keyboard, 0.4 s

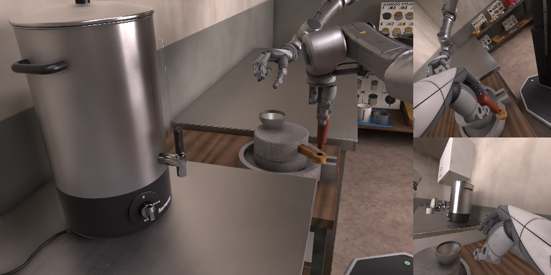R 185 339 1147, -29 68 -68, -81 -55 -20, 42, tips 14 21 134, 26 80 136, 6 80 135, -11 44 71. L 282 364 870, 1 100 4, -29 4 -96, 20, tips 16 -32 134, 26 -68 135, 7 -67 134, -11 -46 60. Base. Camera 1366, -2 42 91, 100 5 0

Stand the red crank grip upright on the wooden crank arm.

R> x1 L> a1 f10 s1 i1 l1 x14 index -1 1 0
